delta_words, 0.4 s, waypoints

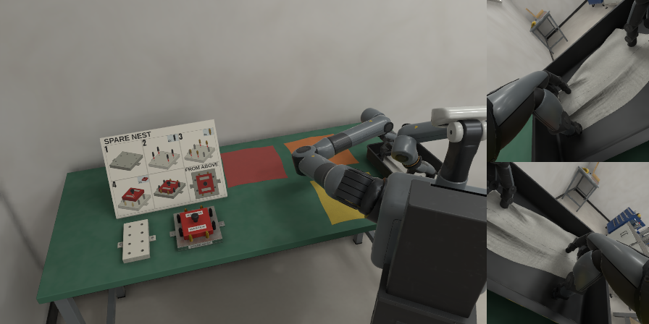R 609 939 1134, 2 100 1, 97 -2 22, 56, tips 17 -2 124, 28 96 125, 6 44 75, -13 40 67. L 572 938 1324, 1 100 0, -97 1 -23, 45, tips 16 -3 123, 27 -86 125, 6 -44 73, -13 -41 65. Base. Camera 1778, -3 58 82, 100 6 0

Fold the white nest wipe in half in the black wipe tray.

R right 6 up 10 away 2 tipaway 0 open 1t500500499i500500500m500500499r500500500 L left 1 up 10 away 1 tipaway 0 close 2t501498501i500500500m500500502r500500502 B500500500
